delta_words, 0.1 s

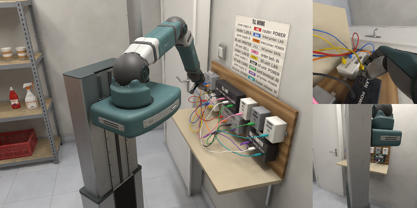R 289 583 1436, 70 69 16, -29 7 96, 3, tips 15 33 125, 16 58 126, 7 45 63. Base. Camera 1664, -1 41 91, 100 3 0

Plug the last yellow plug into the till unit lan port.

R right 10 up 1 near 4 tipaway 2 cw 2 tipleft 1 close 3t504523491i504479491m500500501 B500500500
